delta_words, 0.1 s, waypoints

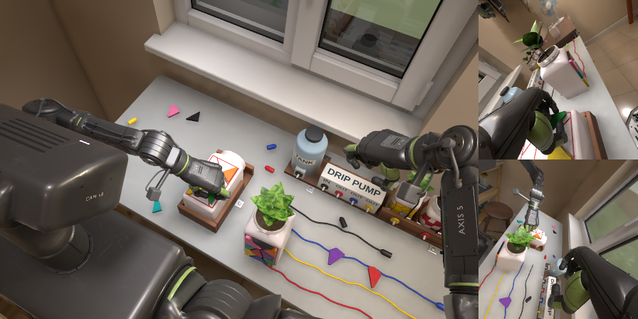R 247 667 363, -1 100 0, -68 -1 73, 17, tips 17 24 107, 17 70 108, 6 44 74, -10 40 66, -21 39 59. L -73 915 432, 11 99 -1, -97 11 20, 7, tips 18 -30 106, 18 -62 108, 6 -43 69, -10 -41 61, -21 -40 55. Base. Camera 1032, 0 86 51, 100 0 0

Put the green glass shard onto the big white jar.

R right 0 tipaway 0 open 1t500500500m500500500r500500500l500500500 L left 1 down 5 tipleft 1 close 2t500499499i500502499m500500501r500501501l500500500 B500500500
